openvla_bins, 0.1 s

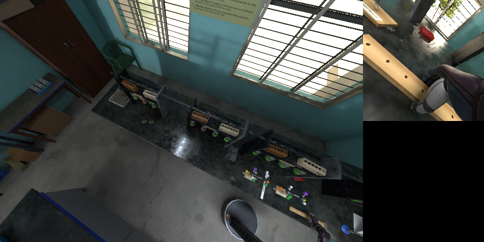R 1392 1064 1350, 1 40 92, 45 -82 35, 54, tips 13 8 105, 18 74 105, 3 75 105, -10 77 102, -23 78 90. Base. Camera 1694, -1 -39 -92

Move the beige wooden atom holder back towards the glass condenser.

128 128 128 128 128 128 195 128 128 128 128 128 128 128 128 128 128 128 128 128 128 128 128 128 128
